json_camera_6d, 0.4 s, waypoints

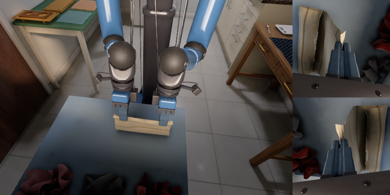R -80 66 561, -6 82 57, 11 -56 82, 2. L 60 84 551, -6 82 57, -10 56 -82, 2. Base. Camera 727, 3 -65 -76
{"right": {"position": [-0.080, 0.066, 0.561], "rotation": [-0.993, -0.108, 0.056, 0.107, -0.561, 0.821], "gripper": 0.002}, "left": {"position": [0.060, 0.084, 0.551], "rotation": [0.993, 0.108, -0.053, -0.104, 0.561, -0.821], "gripper": 0.002}, "base": [0.000, 0.000, 0.000]}

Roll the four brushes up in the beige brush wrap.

{"right": {"position": [-0.073, 0.019, 0.591], "rotation": [-0.993, -0.108, 0.056, 0.096, -0.403, 0.910], "gripper": 0.003}, "left": {"position": [0.067, 0.036, 0.581], "rotation": [0.993, 0.109, -0.054, -0.094, 0.403, -0.910], "gripper": 0.003}, "base": [-0.001, 0.000, 0.000]}
